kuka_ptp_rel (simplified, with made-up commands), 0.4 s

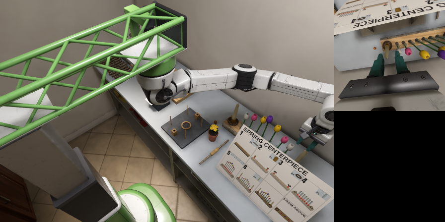R joints 14 76 75 64 -71 -98 -76, 727 -449 290, 0 0 -100, -1 100 0, 32. Torso joints 602. Base. Camera 51 -472 1057, 35 55 -76, 79 -61 -8

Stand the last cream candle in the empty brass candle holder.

END
